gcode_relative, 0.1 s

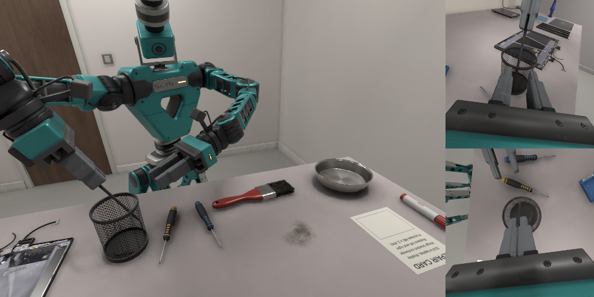R 435 -418 173, 10 40 -91, 96 -27 -2, 5. L 453 -306 125, -14 -95 -26, -99 15 0, 27. Camera 846 -504 369, -64 65 -41, 73 68 -7

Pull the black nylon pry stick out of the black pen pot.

T1 G91 G1 X-0.5 Y0.9 Z0.0 A0.0 B0.0 C0.0 S0.0
